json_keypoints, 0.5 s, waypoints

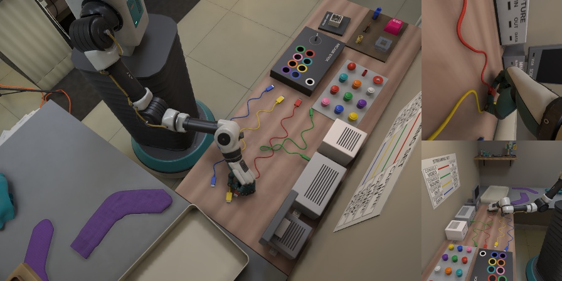R 515 -460 1, -20 -61 -77, 95 -32 1, 8, tips 17 30 106, 18 62 108, 6 44 74, -10 40 66, -22 39 59. Base. Camera 565 -708 1012, -17 39 -91, 97 22 -9
{"arm": {"points": [539.0, -386.8, 93.1, 502.4, -455.6, 0.8, 528.6, -464.4, 1.1], "thumb": [17.3, 30.2, 106.1], "index": [18.1, 62.1, 107.7], "middle": [6.5, 43.7, 74.0], "ring": [-9.8, 40.0, 65.6], "little": [-21.5, 38.6, 59.3]}, "base": [0.0, 0.0, 0.000]}

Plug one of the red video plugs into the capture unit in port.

{"arm": {"points": [538.4, -386.6, 90.3, 505.0, -456.3, -1.9, 524.0, -462.7, -1.8], "thumb": [18.2, 38.9, 102.6], "index": [19.5, 52.6, 103.2], "middle": [6.5, 43.8, 68.4], "ring": [-9.7, 40.3, 59.5], "little": [-20.7, 39.9, 54.2]}, "base": [0.2, 0.0, 0.000]}
